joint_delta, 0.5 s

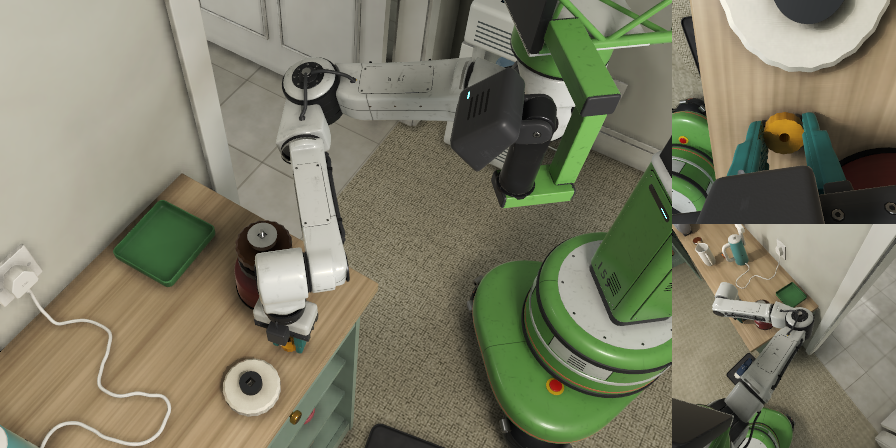R joints 26 80 -101 116 76 -85 28, 764 201 16, 0 0 -100, 89 -45 0, 33. Torso joints 429. Base. Camera 748 694 1080, -8 -56 -82, -99 14 0

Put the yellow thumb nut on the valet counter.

R500500500499500500499514
